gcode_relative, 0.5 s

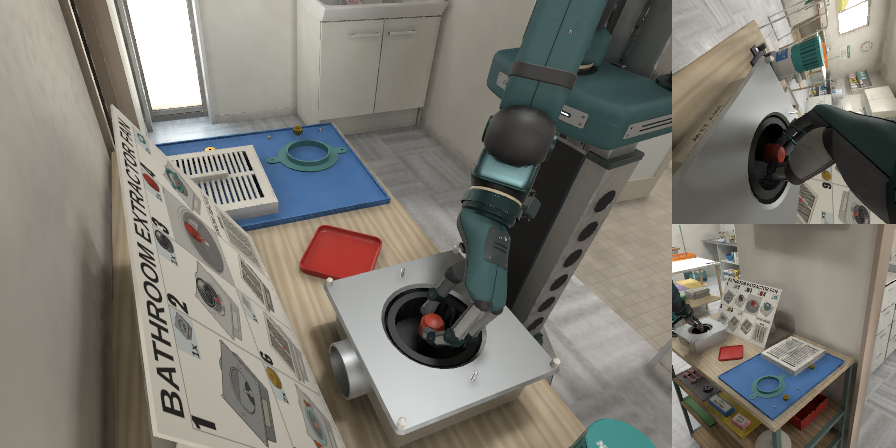R 564 321 82, 45 -20 -87, 39 92 -1, 23, tips 14 27 124, 21 66 125, 4 63 125. Base. Camera 837 544 496, -38 -67 -64, -89 45 5

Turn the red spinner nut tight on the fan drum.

G91 G1 X1.6 Y-1.8 Z-0.8 A19.3 B33.2 C-42.6 S6.0
M100 (thumb) 0.6 4.7 -0.9
M100 (index) 0.2 -4.5 -1.0
M100 (middle) 1.0 -1.0 -1.0
